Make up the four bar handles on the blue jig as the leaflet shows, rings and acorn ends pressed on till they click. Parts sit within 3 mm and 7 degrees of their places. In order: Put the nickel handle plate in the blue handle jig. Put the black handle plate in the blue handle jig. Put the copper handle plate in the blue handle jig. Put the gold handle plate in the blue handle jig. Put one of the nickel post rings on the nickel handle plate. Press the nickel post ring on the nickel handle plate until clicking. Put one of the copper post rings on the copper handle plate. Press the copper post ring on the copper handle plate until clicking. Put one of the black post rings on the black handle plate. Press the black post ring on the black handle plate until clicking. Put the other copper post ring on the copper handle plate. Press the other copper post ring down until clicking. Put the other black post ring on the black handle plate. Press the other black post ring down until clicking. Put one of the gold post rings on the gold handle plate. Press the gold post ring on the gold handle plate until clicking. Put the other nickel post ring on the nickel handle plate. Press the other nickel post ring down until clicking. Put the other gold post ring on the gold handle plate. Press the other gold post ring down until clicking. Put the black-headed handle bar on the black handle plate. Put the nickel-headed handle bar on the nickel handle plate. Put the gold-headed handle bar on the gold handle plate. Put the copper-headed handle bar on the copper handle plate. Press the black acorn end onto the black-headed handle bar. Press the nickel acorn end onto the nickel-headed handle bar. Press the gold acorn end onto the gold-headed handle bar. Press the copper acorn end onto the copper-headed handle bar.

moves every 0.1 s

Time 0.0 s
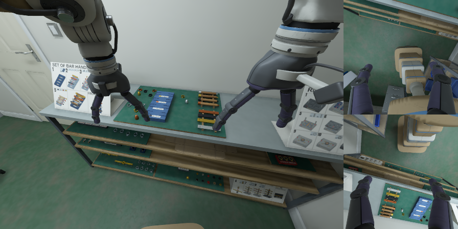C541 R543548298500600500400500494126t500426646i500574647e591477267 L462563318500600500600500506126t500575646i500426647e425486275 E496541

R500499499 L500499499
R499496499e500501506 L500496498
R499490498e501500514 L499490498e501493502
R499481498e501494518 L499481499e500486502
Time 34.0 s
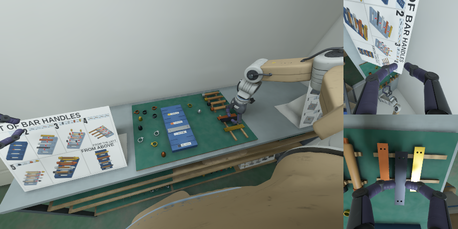C548 R582637362500600501525501403018t500482630i500516630e605538322 L390570301521567571466436569014t500516646i500485647e364524196 E474549

R445486475t500506497i500491496
R440494472t500507497i500490495
R440499471t500507496i500489494
R438499471
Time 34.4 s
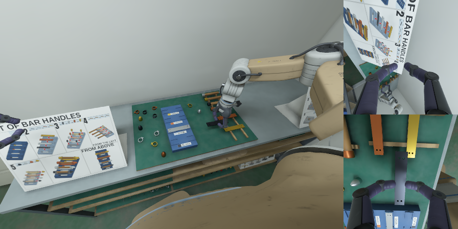C548 R558634352500600501525501403018t500482630i500516631e598538326 L390570301521567571466436570014t500516646i500485647e365524196 E474549

R438498471e458501519
R437498471e452502518
R438498471e449504515
R442499472e447505511
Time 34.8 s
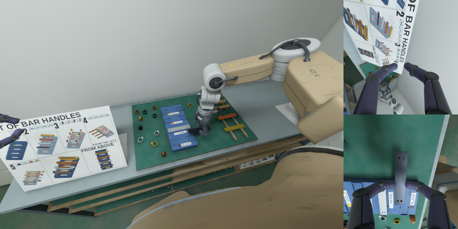C548 R532633340500600500525500403018t500482630i500516631e579538333 L390570301521567571466436569014t500516646i500485647e365524196 E474549

R450503475e450506507
R459507480e457507503
R475512487
R489513495
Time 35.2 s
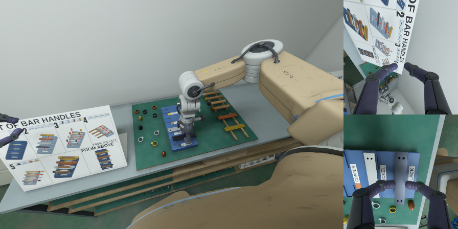C548 R515636332501600500525500403018t500482630i500516631e562541335 L390569301521567572466436569014t500516646i500485647e365524196 E474549

R498510498
R501503499
hold
hold
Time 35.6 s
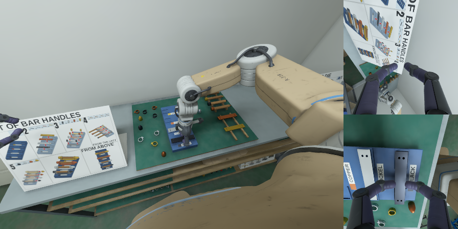C548 R514639331500600500525500403018t500482630i500516631e560543335 L390569301522567571466436569014t500516646i500485647e365524196 E474549

hold
hold
R503499500
hold
R502499500
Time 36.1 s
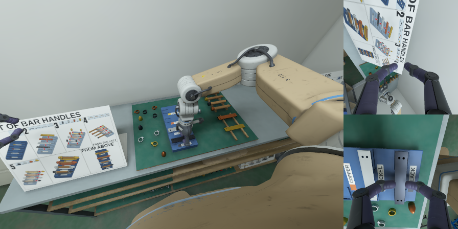C548 R515639332500600500525500403018t500482630i500516631e561543335 L390569301522567571466436569014t500516646i500485647e365524196 E474549

hold
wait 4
R501499499501500497500
R500499498502500495500
R499499498501500496500
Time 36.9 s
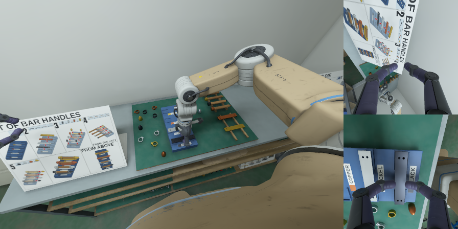C548 R515639332504600501525500403018t500482630i500516631e558543335 L390569301521567571466436569014t500516646i500485647e365524196 E474549

hold
R501500499
R502501499
R502502499
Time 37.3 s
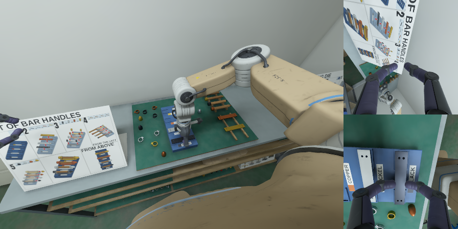C548 R515640331505600501525500403018t500482630i500516631e556543335 L390569301522567571466436569014t500516646i500485647e365524196 E474549

R501502500
hold
R501500499
hold
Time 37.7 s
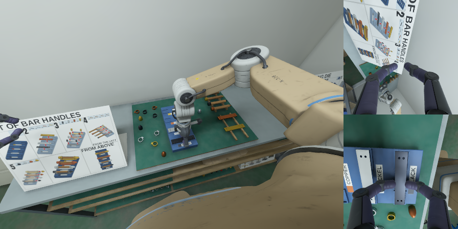C548 R515641331505600501525500403018t500482630i500516631e556544335 L390569301522567571466436569014t500516646i500485647e365524196 E474549

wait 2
Rt500504498i500494498
Rt500501500i500499500
Rt500498500i500502500
R501497500t500495500i500505500
R501494500t500494500i500507500
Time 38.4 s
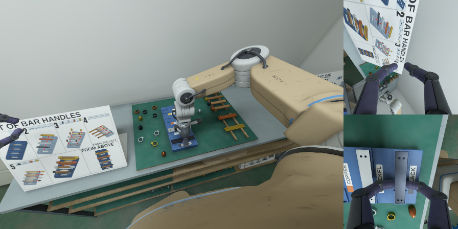C548 R515640331505600501525500403024t500478630i500519631e556544335 L390569301522567571466436569014t500516646i500485647e365524196 E474549

R503491500t500497500i500504500
R510487504
R519485510t500501500
R533490519500499501500
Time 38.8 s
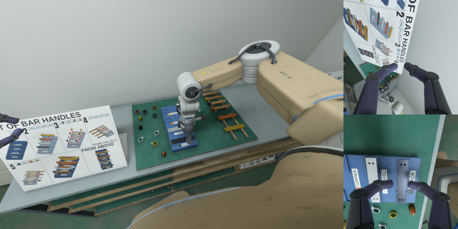C548 R520636334505600501525500403028t500477630i500522631e561541335 L390569301522567571466436569014t500516646i500485647e365524196 E474549

R545497526
R554502530500500501500
R556503532500500501500
R557502533500500501500e542496489
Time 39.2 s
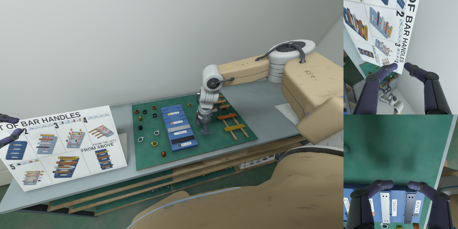C548 R541637347503600501526500403028t500477630i500522631e580539333 L390569301522567571466436569014t500516646i500485647e365524196 E474549

R556502532500500501500e533496490
R555502532500500501500
R556503532500500501500
R555502532
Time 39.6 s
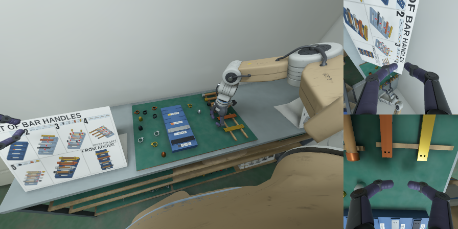C548 R564639361501600500525499403028t500477630i500522631e593540329 L390570301521567571466436569014t500516646i500485647e365524196 E474549

R554502531501500501500
R548502528
R543503524501500501500
R531505518
